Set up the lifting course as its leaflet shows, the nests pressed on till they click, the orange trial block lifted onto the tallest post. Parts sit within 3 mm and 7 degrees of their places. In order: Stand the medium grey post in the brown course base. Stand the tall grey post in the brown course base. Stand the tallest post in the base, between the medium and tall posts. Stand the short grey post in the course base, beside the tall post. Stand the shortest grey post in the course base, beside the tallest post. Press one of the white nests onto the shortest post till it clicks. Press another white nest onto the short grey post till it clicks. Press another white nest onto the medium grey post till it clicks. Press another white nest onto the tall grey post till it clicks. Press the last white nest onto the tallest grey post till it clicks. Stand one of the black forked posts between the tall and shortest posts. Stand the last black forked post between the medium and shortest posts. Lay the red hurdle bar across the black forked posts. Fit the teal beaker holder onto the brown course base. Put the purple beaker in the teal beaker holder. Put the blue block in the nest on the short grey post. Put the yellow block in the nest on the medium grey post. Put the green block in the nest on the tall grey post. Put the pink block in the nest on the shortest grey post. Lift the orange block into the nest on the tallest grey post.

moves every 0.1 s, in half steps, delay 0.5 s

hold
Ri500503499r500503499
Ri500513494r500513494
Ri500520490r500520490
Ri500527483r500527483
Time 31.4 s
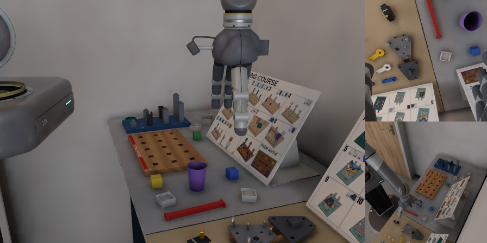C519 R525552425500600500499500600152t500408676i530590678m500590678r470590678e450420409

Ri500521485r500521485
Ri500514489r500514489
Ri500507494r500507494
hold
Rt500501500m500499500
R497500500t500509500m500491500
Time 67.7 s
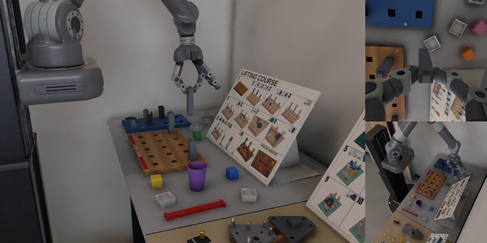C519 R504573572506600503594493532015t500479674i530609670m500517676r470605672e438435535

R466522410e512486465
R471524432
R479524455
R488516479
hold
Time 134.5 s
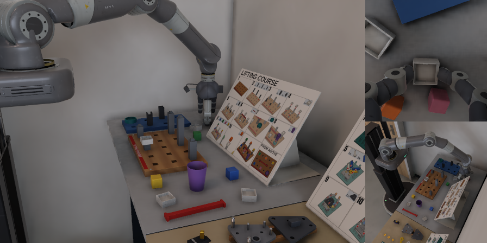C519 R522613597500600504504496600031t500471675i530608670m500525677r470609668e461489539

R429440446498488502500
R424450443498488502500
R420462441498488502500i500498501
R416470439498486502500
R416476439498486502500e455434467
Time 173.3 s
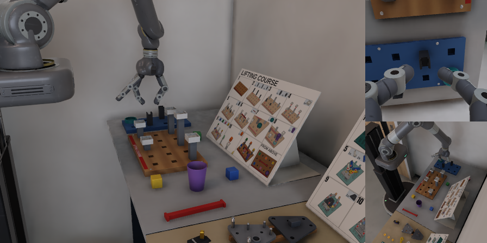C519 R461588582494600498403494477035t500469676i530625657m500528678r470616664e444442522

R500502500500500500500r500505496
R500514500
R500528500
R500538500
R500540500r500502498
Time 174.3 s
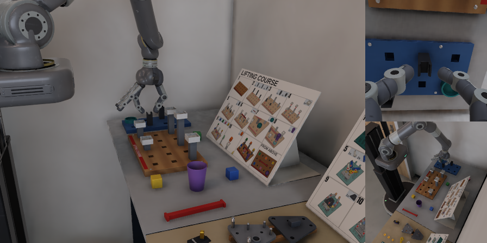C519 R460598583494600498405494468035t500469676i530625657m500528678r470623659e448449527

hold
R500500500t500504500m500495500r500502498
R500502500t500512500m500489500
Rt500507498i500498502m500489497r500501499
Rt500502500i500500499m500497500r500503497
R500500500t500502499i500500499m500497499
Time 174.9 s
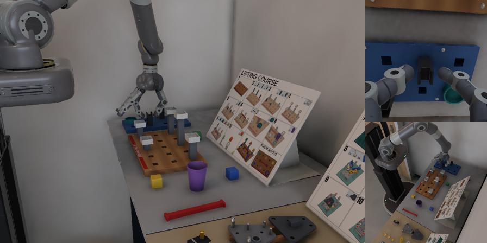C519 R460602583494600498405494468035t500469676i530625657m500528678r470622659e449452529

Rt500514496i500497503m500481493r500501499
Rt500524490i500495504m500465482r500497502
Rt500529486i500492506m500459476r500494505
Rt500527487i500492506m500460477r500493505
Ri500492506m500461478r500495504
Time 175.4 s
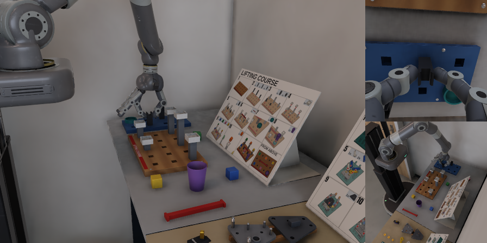C519 R460602583494600498405494468021t500476675i530623658m500520678r470621660e449453529

R500496500t500526488i500492505r500496503
R500484500i500492505r500494504
R500468498i500492505r500497502
R501456492i500492505
R503448486i500492504r500499501
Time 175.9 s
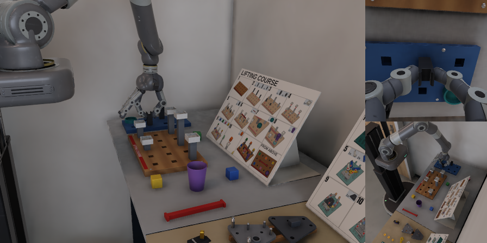C519 R460602583494600498405494468015t500479675i530615664m500517677r470612667e449453529

R510442465i500492504m500461479
R519440440i500493503e488446444
R525450420r500501499
R528464410
R530478407t500525489i500499501r500501500
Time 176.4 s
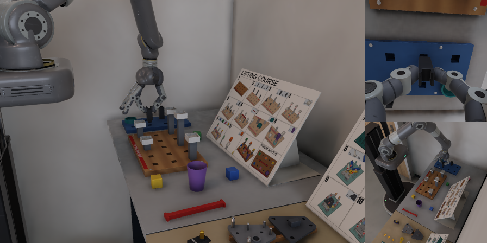C519 R461595582494600498405494468015t500479675i530603672m500517677r470608670e448448526

R530488405m500462479r500497502
R529502403r500497501
R528518407r500500499
R524542424
R518560446
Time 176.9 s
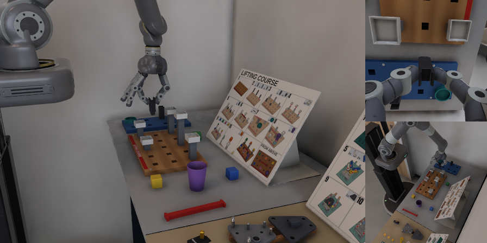C519 R467581563495600499405494468015t500479675i530595676m500517677r470607670e445435511

R509562471
R503548490e519528526
R500526500
hold
hold
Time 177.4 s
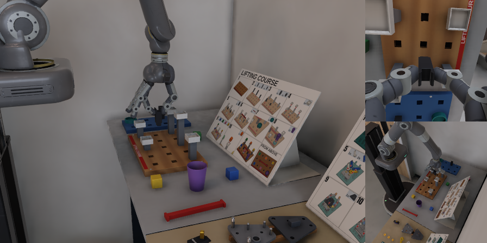C519 R474587539494600498405494468015t500479675i530594676m500517677r470601674e450432498

hold
R500510500
R500520500498500502500
R500522500
R500518500
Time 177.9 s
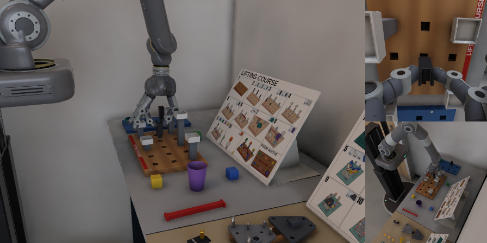C519 R475596537494600498405494468015t500479675i530594676m500517677r470601674e455438502

R500516500
R500516500
R500510500
hold
R500502500
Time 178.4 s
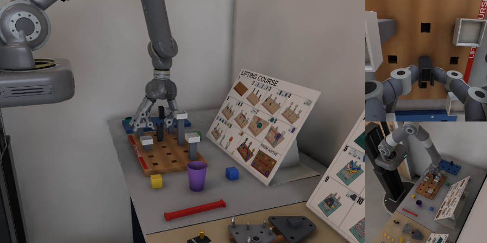C519 R475600537493600497405493468015t500479675i530594676m500517677r470601674e457440504

hold
Rt500519492m500470486r500505497
Rt500507498m500489497r500502499
R500504500t500499500m500501500r500500501
R500502500t500498500m500502500
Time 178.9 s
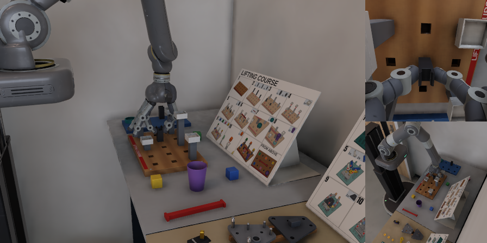C519 R475602537493600497405493468015t500479675i530594676m500517677r470601674e458443505

R500500500t500497500m500502500
Rt500496500m500503500r500498502
Rt500492500i500515492m500508500r500511493
Rt500494500i500517491r500517488
Rt500496501i500519488r500513491
R500496500i500516489r500517487
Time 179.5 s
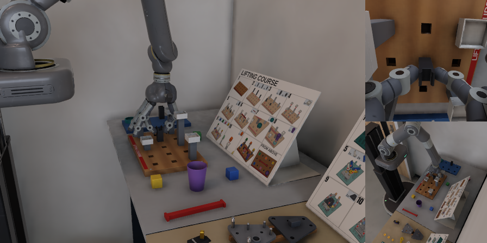C519 R475602537493600497405493468020t500477675i530594676m500520677r470601675e458443505

R500476500i500513490r500512490
R500452500r500509493
R498426500i500503497r500504496
R498414504i500505496
R499422532502500500500r500501499
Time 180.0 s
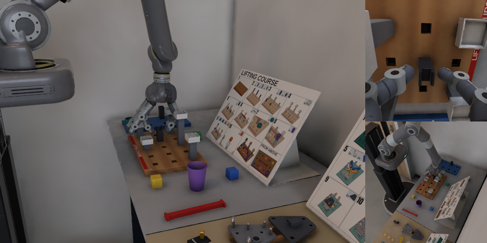C519 R475602537493600497405493468035t500470675i530613666m500528678r470613667e458443505

R499442566504500502500i500503497
R498466592506500503500e493502523
R497484602508500503500r500504496e504516537
R495494606510500503500r500503497
R495500606510500503500r500503497
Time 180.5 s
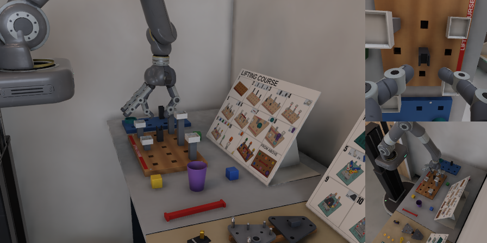C519 R474585538494600498405494469036t500470676i530623658m500528678r470621660e451433498

R497504606510500503500
R497510606512500503500r500504496
R495516604512500501500
R495522602512500501500
R496532596510500501500
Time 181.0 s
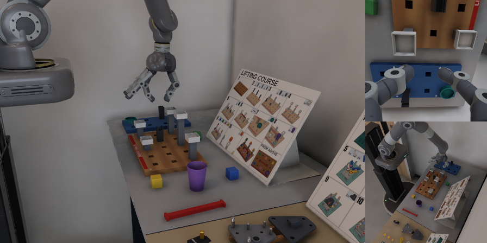C519 R474578565492600504405493468036t500470676i530625657m500528678r470622659e449434503

R497542586510500501500e511556551
R498546558508500501500
R501544530
R503526510504500498500
hold
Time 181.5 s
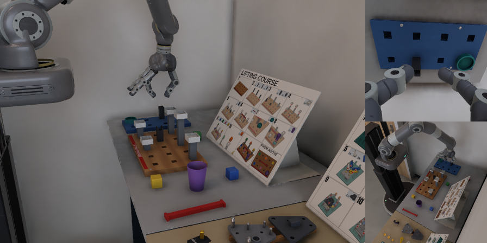C519 R472582594489599513406493468036t500470676i530625657m500528678r470622659e454445516

R498500498
hold
R500502500
R502514500
R500528500
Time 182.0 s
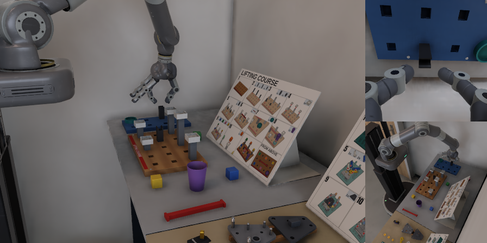C519 R472592605488598517406494467036t500470676i530625657m500528678r470622659e457457525

R498538500
R498540500
R500534498
R500522498
R500510498
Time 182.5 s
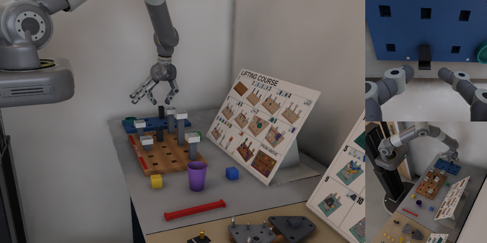C519 R472594605488598517406494467036t500470676i530625657m500528678r470622659e457457525

R500502500
hold
hold
R500502500t500509500m500493501r500502498
Rt500512500m500489501
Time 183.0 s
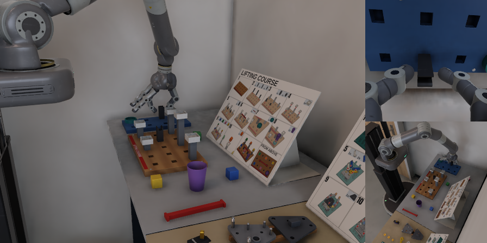C519 R471603605488598517406494467036t500470676i530625657m500528678r470622659e459463528

R500502500t500507500m500493500
Rt500508498i500497502m500488496r500502498
Rt500517493i500493506m500475489r500499501
Rt500522490i500493506m500469485r500495504
Rt500523490i500492506m500468484r500492506
Ri500492506r500492506
Ri500492506m500467483r500492506
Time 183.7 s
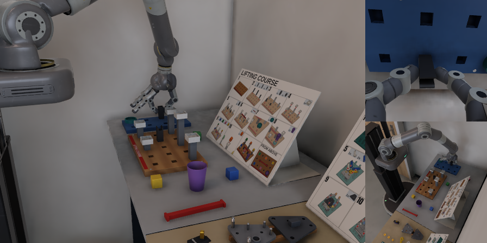C519 R472603605488598517406494467020t500478676i530625657m500521679r470621660e459464528

Ri500492505r500492505
R500496500i500492505r500495503
R500482500i500492505m500467484
R498468496i500492505r500496502
R492462483500504500500i500492504
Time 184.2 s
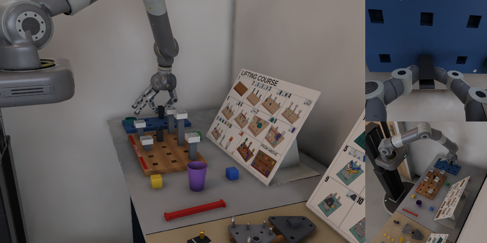C519 R472603605488598517406495467015t500480675i530614665m500519677r470613666e459464528

R486462464500512500500i500495502r500495502
R481460436500522500500i500497501r500496502
R476460409500530502500i500497501r500495502
R475464393500538502500r500495502
R482468387498546502500
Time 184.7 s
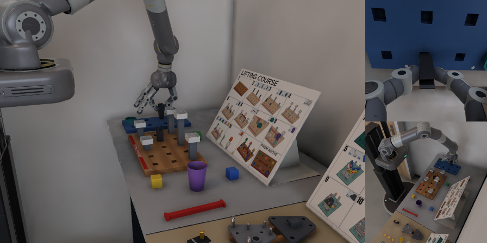C519 R472600605489598517406495467015t500480675i530602673m500519677r470605672e459461527

R488472386498550502500e451430450
R494474385500554500500
R502478386498554500500
R508482386498554502500
R516486389498556502500
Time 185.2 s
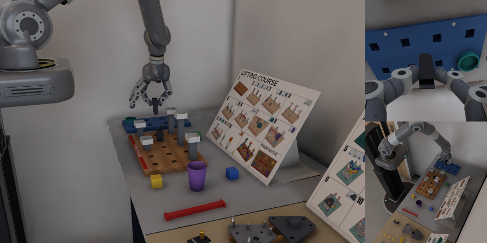C519 R466589585493598520401495491015t500480675i530595676m500519677r470597675e452443515

R522490390498556502500
R530496391498556500500
R536502389500554500500
R544514392500550500500
R549526399498546500500
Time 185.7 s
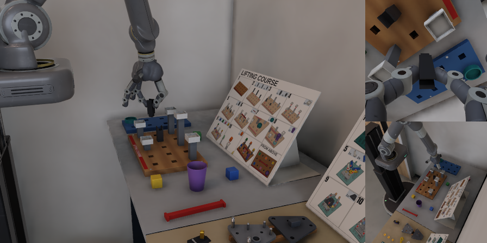C519 R466583554503598521409494541015t500480675i530595676m500519677r470596676e441427500

R548544415498540500500
R542556432498534500500
R529556459498524500500
R514548481498514500500
R503528494
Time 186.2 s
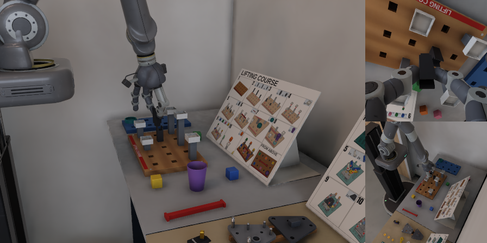C519 R475582523513598517442493581015t500480675i530595676m500519677r470596676e440423488

R500508500
hold
hold
R500508500502502500500
R500518498504504500500
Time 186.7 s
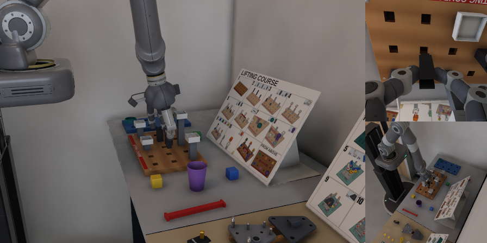C519 R484596508516598512467494594015t500480675i530595676m500519677r470596676e455432485

R500522498504502500500
R500520500
R500518500e521516490
R500516500
R500510500
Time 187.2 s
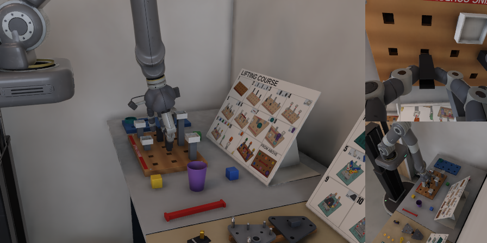C519 R484598508517598512468494594015t500480675i530595676m500519677r470596676e457433486

hold
hold
hold
Rt500511496m500483494
R500504500t500499500m500499500
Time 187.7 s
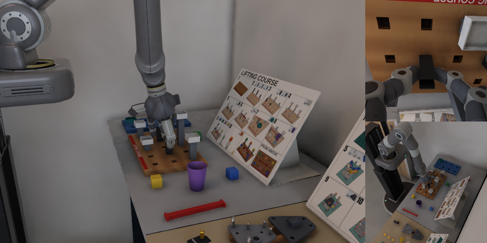C519 R484603507516598514468492595015t500480675i530595676m500519677r470596676e463438483

R500502500t500498500m500501500
R500500500t500497500m500502500
Rt500497500m500503500
Rt500493500i500509496m500507500r500508496
Rt500493500i500517491r500516491
Ri500517490r500517490
R500496500i500516489r500516490
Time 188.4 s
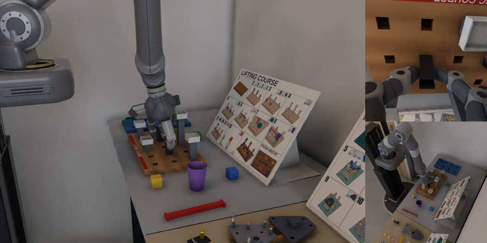C519 R484603508517598514468492595019t500478675i530595676m500521678r470596676e463439483

R500478500i500514490r500512491
R500458500i500511492r500510492
R500442500i500506495
R500434500
R500430500500500500500
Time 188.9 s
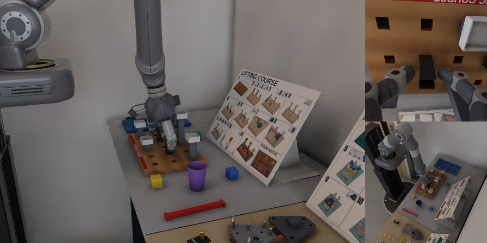C519 R484603508516598514468492595034t500471675i530611667m500528678r470611667e463439483

R500430500r500501499
R500440500
R500454500
R500476500
hold
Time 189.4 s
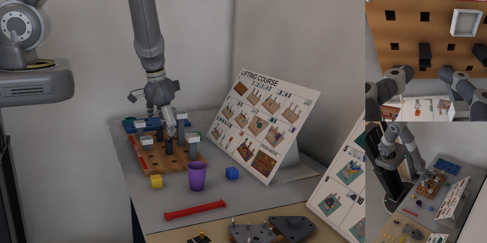C519 R484589507517598514468492595035t500470675i530624658m500528678r470624658e451429482

R502500500
hold
Rt500499501m500501501
Rt500486504m500514503
Rt500454502i500498501m500536502r500498501
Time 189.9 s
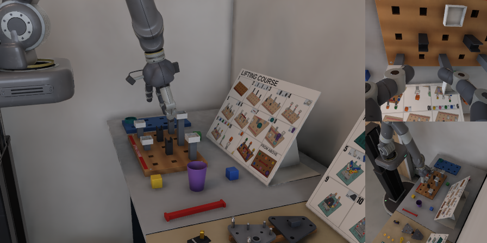C519 R484577507517598514468492595035t500470675i530624657m500528678r470624657e436420480

Rt500430492m500565494r500496503
Rt500431481i500498500m500566485r500495502
Rt500450478i500496501
Rt500472483i500497501m500530484
Rt500486490m500516490
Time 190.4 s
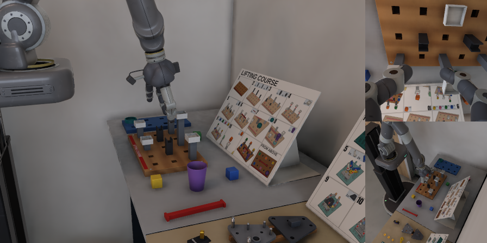C519 R484577508517598514468492595050t500463678i530624657m500536680r470624657e436420480

Rt500494496
Rt500497497
R501500492500502500500t500514512i500492505m500493504r500492505
R507504473500508500500t500513511i500487509m500487509r500487509
R516506447498518502500t500515511i500488508m500487508r500488508
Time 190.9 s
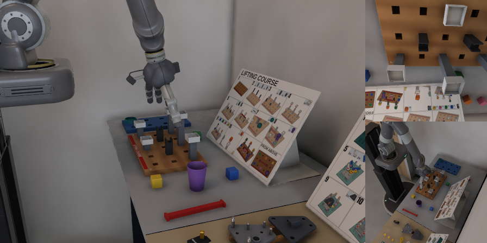C519 R484577508517598514468492595152t500385660i530618660m500613664r470617661e436420480

R523510422498530504500t500511507i500491506m500490507r500490507
R526512408497542506500i500493504m500494504r500494504
R527514400497550508500i500494504m500496503r500495504
R527516402497554508500i500495503m500495503r500495503
R524518408497554508500t500501501i500496503m500495503
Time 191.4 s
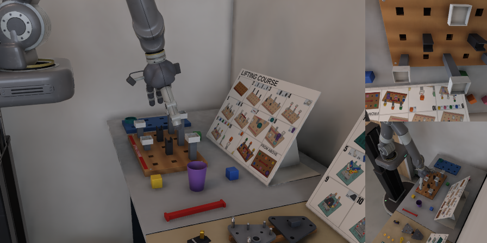C519 R485578503517598513473492596152t500392666i530609666m500609666r470609667e437420478

R524518412497554508500t500501501i500501500m500499500r500498501e531518507
R524518412497554508500t500507504i500498501m500498501r500496502
R525518414499554508500t500501500i500498501m500499501r500499501
R525520414499554508500
R524526410501554508500
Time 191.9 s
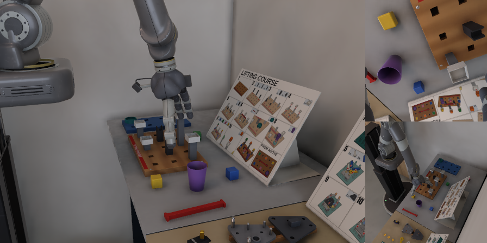C519 R492582478514599504517493598152t500400671i530599673m500600672r470599673e442422474

R524532408501554506500
R526538406501552506500
R526546410503546506500
R520550426504538504500
R511548453502526500500
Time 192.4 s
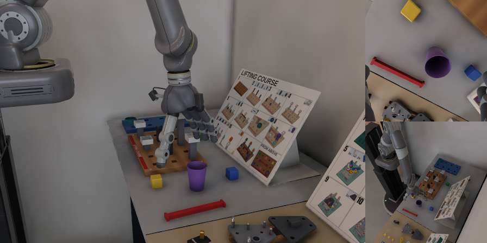C519 R499587454507600498564497577152t500402673i530597674m500597674r470597675e452428472

R504536478500514500500e526530485
R503516494e512516499
R502504500e502502500
Re498498500
hold
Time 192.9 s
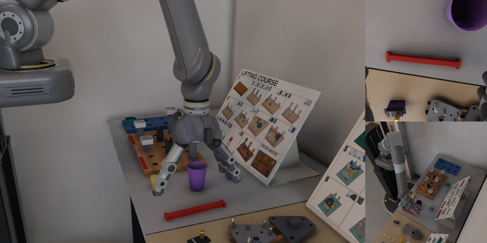C519 R505599431500600500591500542152t500401672i530597674m500597674r470597675e467442462

R500504502
R500518502
R500532500
R500540498
R500536498
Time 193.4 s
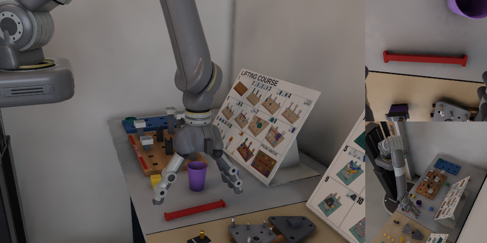C519 R505603429500600500592500538152t500401672i530597674m500597674r470597675e471446460

R498528500500500498500
R498518500
hold
R502502502
hold
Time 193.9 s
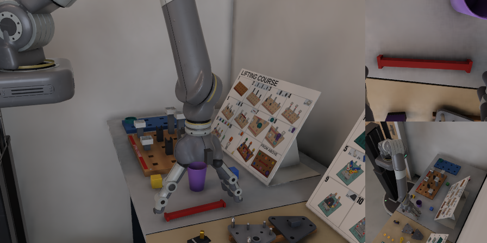C519 R505610429499600500592500538152t500401672i530597674m500597674r470597675e474450458

R500500500
Rt500504503i500495504m500494504r500494504
R500502500t500509504i500490504m500489504r500494503
Rt500510504i500494503m500495503r500493503
R500502500t500503502i500494501m500496501r500493501
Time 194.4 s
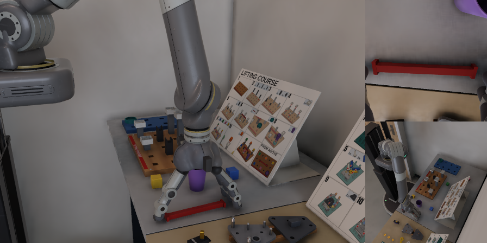C519 R505613429500600500592500538152t500401672i530597674m500597674r470597675e475453455

Rt500495498i500498501m500498501r500499501
Rt500508503i500492503m500490503r500494502
Rt500526508i500484504m500482504r500485504
Rt500531509i500481504m500480504r500482504
Rt500525507i500489502m500478505r500490502
Rt500519506i500495500m500478505r500498500
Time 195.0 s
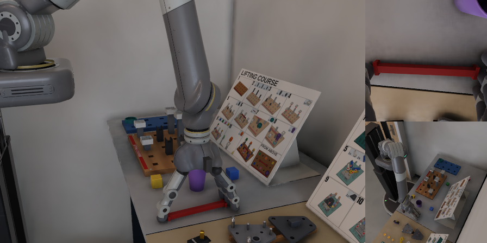C519 R505614429500600500592500538152t500408676i530589678m500591678r470589678e476454455

Rt500513504i500502498m500478505r500504498
R498498500t500507503i500505498m500480505r500507498
R498484502500502500500t500504501i500508497m500482505r500503499
R499462508500508498500t500501500i500502499m500483505r500502499
R494440521500516500500t500501500i500501500m500485504
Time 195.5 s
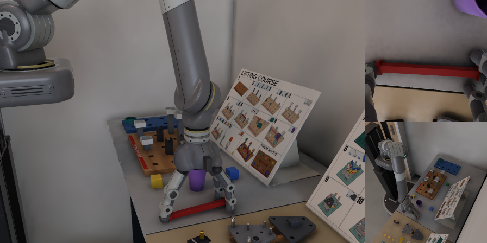C519 R506613429501600500592499538152t500415679i530574682m500592676r470575682e475453455

R488430541500526500500t500502501m500487504r500502499e467448567
R483428567500536500500t500502501i500502500m500490503r500503499
R477434586500546502500t500502501m500492502r500503499
R471448597500550502500m500494502
R471460601500552502500
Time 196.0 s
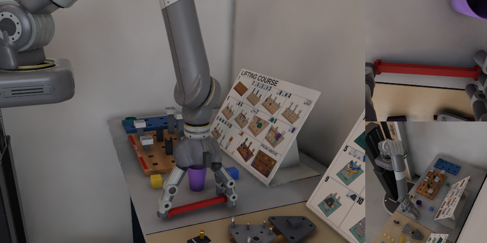C519 R505609430501600500593499536152t500410677i530579679m500589676r470579680e473450457

R471468601500554502500t500504502m500495502r500501500
R471476601502556502500
R471482599502556502500t500505502m500493501
R473484598500554502500t500506503i500499500m500493502r500499501
R473488600500554500500m500492502e443500582
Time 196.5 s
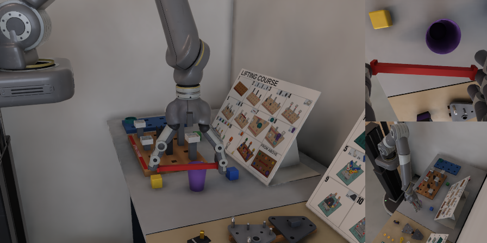C519 R500591448501600500600499500152t500406675i530580679m500585677r470582679e461436479

R471492603500554500500
R468494605500554502500t500505502r500499500
R470496609502552500500
R470502611502548500500
R468510607500542500500
